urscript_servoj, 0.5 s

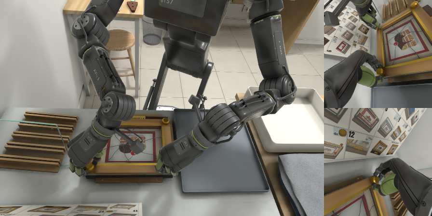R joints 64 1 -74 54 23 -85 74, 620 -48 857, -7 -15 -99, 91 -40 -1, 16, tips 16 31 124, 25 65 125, 6 59 126, -10 42 58, -21 41 53. L joints 33 34 -35 94 54 -67 -14, 519 161 857, 0 0 -100, -70 71 0, 16, tips 15 -32 124, 24 -63 125, 6 -63 125, -10 -41 58, -21 -40 53. Torso joints 458. Base. Camera 828 210 1452, -64 -20 -75, -39 92 9
servoj([1.1225, 0.0171, -1.2946, 0.9368, 0.3980, -1.4787, 1.2886]) # right
rq_move(212) # right
set_thumb([0.016, 0.031, 0.124]) # right
set_index([0.025, 0.065, 0.125]) # right
set_middle([0.006, 0.059, 0.126]) # right
set_ring([-0.010, 0.042, 0.058]) # right
set_little([-0.021, 0.041, 0.053]) # right
servoj([0.5818, 0.5890, -0.6128, 1.6451, 0.9464, -1.1759, -0.2442]) # left
rq_move(212) # left
set_thumb([0.015, -0.032, 0.124]) # left
set_index([0.024, -0.063, 0.125]) # left
set_middle([0.006, -0.063, 0.125]) # left
set_ring([-0.010, -0.041, 0.058]) # left
set_little([-0.021, -0.040, 0.053]) # left
set_torso([0.458])
set_base([0.000, 0.000, 0.0000])

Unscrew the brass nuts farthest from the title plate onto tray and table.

servoj([1.1261, 0.3183, -1.3595, 1.2099, 0.7651, -0.9217, 0.3872]) # right
rq_move(255) # right
set_thumb([0.018, 0.048, 0.119]) # right
set_index([0.022, 0.057, 0.123]) # right
set_middle([0.006, 0.049, 0.121]) # right
set_ring([-0.010, 0.043, 0.056]) # right
set_little([-0.021, 0.041, 0.051]) # right
servoj([0.4553, 0.3476, -0.5670, 1.7981, 0.0907, -1.5189, 0.7825]) # left
rq_move(251) # left
set_thumb([0.017, -0.048, 0.119]) # left
set_index([0.022, -0.054, 0.123]) # left
set_middle([0.006, -0.058, 0.123]) # left
set_ring([-0.010, -0.042, 0.056]) # left
set_little([-0.021, -0.041, 0.051]) # left
set_base([0.000, 0.000, 0.0002])
